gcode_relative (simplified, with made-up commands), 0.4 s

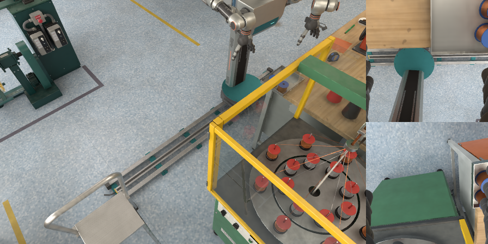R 402 -506 1172, 0 -1 -100, 0 100 -1, 126, tips 0 -75 145, 23 74 147, 0 74 147, -23 74 147. L 551 -88 1182, 0 -1 -100, 0 -100 1, 126, tips 0 76 145, 23 -74 147, 0 -74 147, -23 -74 147. Base. Camera 1382 -1549 2277, -53 31 -79, 56 83 -5

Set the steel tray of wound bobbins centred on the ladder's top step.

M100 (base) 4.4 -49.4 -9.9
